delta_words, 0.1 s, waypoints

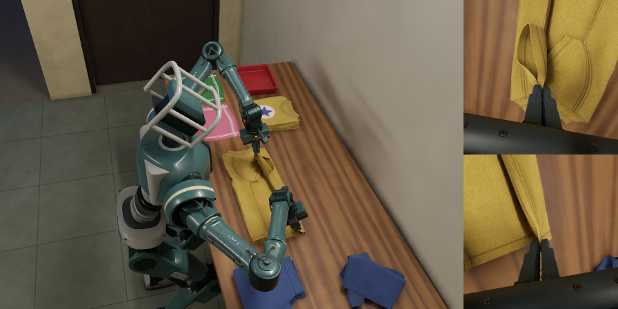R 305 1335 960, 40 91 10, 88 -41 23, 5. L 165 1282 1303, 16 99 5, -95 17 -26, 2. Base. Camera 1384, 3 71 70, 100 -5 0

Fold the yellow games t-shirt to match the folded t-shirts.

R left 7 down 6 near 2 tipaway 1 tipright 5 open 2 L left 29 down 26 near 9 tipleft 1 close 2 B499500500
